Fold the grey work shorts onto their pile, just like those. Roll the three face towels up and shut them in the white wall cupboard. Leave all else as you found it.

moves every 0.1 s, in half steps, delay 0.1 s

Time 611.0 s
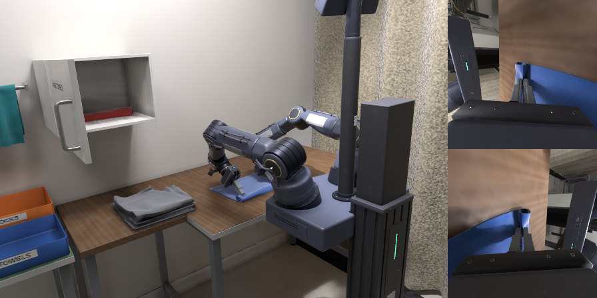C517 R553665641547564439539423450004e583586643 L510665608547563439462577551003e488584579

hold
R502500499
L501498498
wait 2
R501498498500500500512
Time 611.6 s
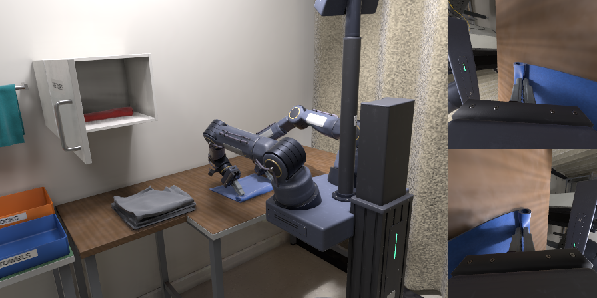C517 R553666641547564439539423449004e583586643 L510666608547564439462577551003e488584579

hold
hold
hold
R500502500
hold
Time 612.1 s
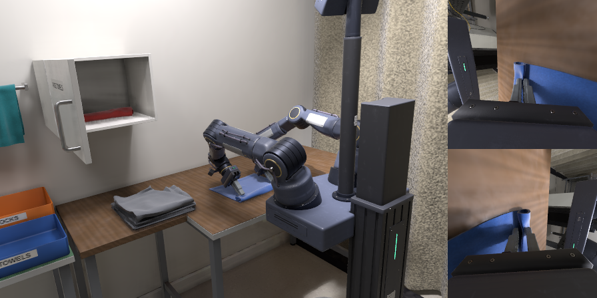C517 R553665641547564439539423449015e583586643 L510666608547564439462577551003e488584579

R501500498
R505496495
R506494492
hold
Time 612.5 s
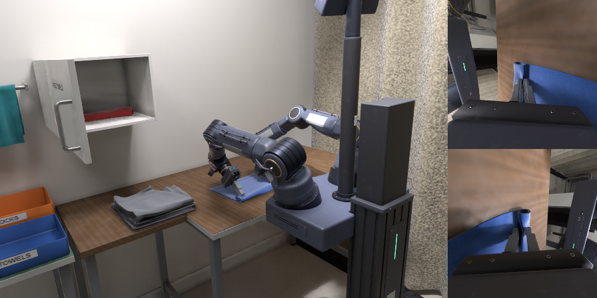C517 R553665640547564439539423449016e584584644 L510666608547564439462577551003e488584579

hold
hold
R495496505505500505500
R486490518513500509500
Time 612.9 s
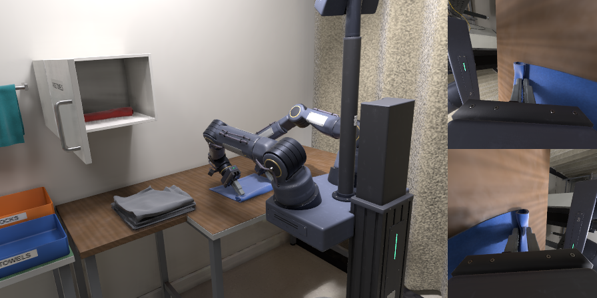C517 R553664640546565440540424448016e584584644 L510666608547564439462577551003e488584579

R483484523519500516500
R490480515524500518500
R497476505526500520500
R502472499528500519500 L501498498501500502500
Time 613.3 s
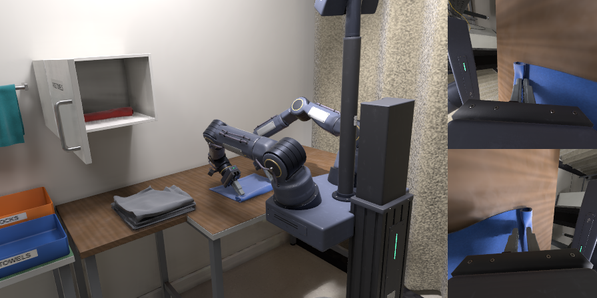C517 R550661644537579451548438438016e588572644 L510666608547564439462577551003e488584579

R503474497529500521500
R505478495529500521500
R507484494529500521511
R508494492527500522500
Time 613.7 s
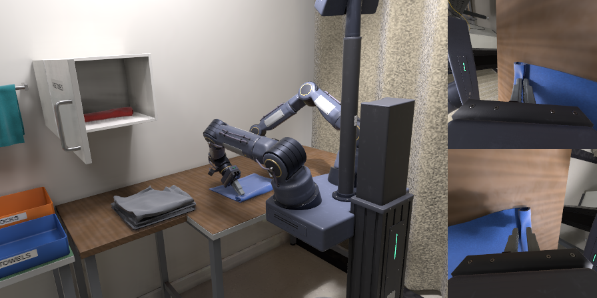C517 R551657643525592468556460427016e597556641 L510665608546564439461577551003e488584579

R510498491527500522500
R511500489529500521500
R512500484528500519500
R514502482528500519500
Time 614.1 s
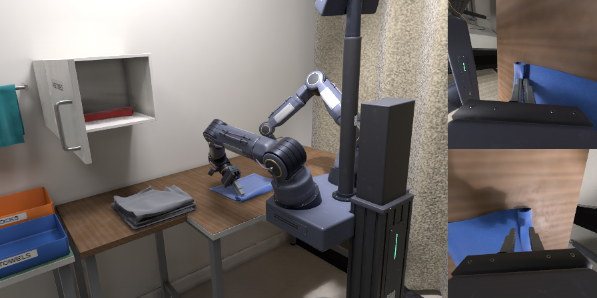C517 R553657641510599487560484422027e603544637 L510666608546564439461577551003e488584579

R517502479529500521500
R518500476527500522500
R515498479521500517500
R507498488511500509500
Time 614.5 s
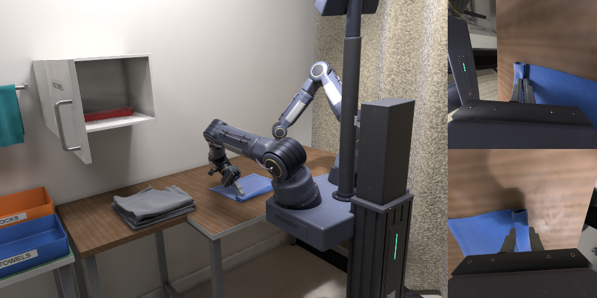C517 R557657637496600506561507421027e604535629 L510665608546564439461577551003e488584579

hold
hold
hold
R501510498
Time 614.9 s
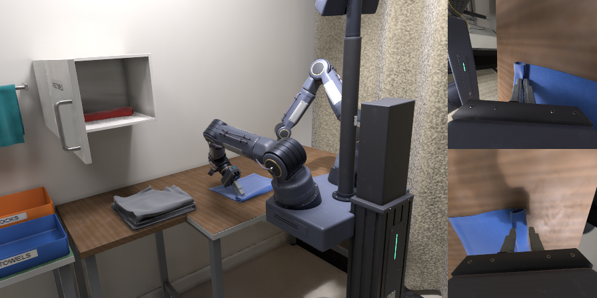C517 R557657637494600507561509421027e604534628 L510666608546564439461577551003e488584579

R503520495502498499500
R505526495
R503524497
R502526499501500502500
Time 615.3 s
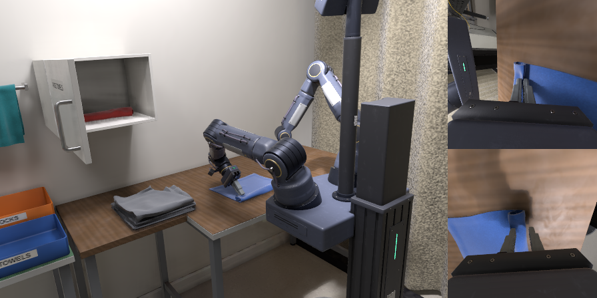C517 R557662636494600508561510422027e600536628 L510666608546564439461577551003e488584579

R500526500
R499526498
R500524500
R500514500
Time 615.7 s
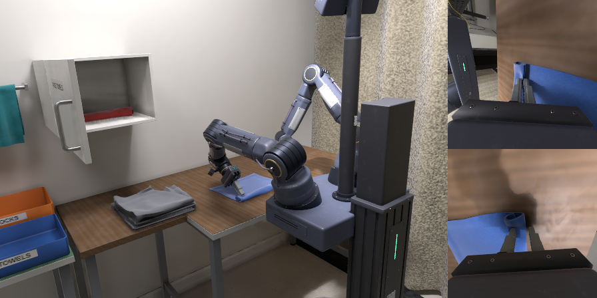C517 R557668636494599508561510422027e596539629 L510666608546564439461577551003e488584579

R500504500500500500497
R502502499502500499500
R502504499502500501500
R501504498502500501497
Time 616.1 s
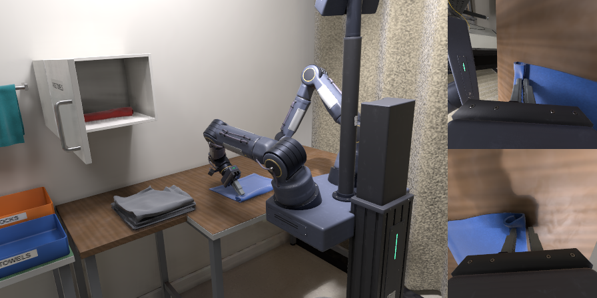C517 R557668637493599509561512422024e595539628 L510666608546564439461577551003e488584579

R503502497502500501500
R503502497502500501497
R503502497502500501500
R503502497501500502497
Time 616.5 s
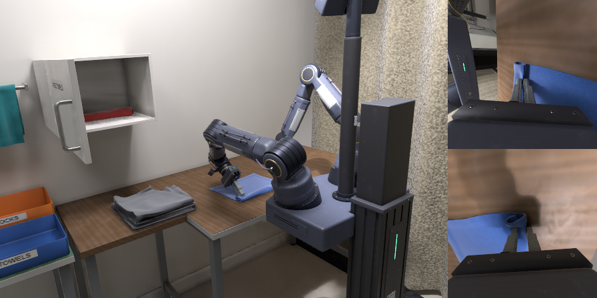C517 R557668637491599511561514422019e593538626 L510666608546564439461577551003e488584579

R503502497500500500500
R503502497500500500497
hold
R503504497499500498497
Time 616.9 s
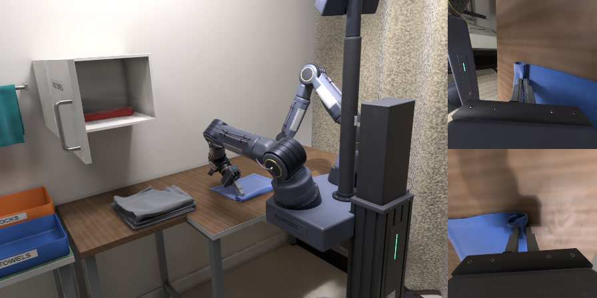C517 R557668637490599512561515422014e592537625 L510666608546564439461577551003e488584579

hold
R503502497498500499497
hold
R503504497500500500497
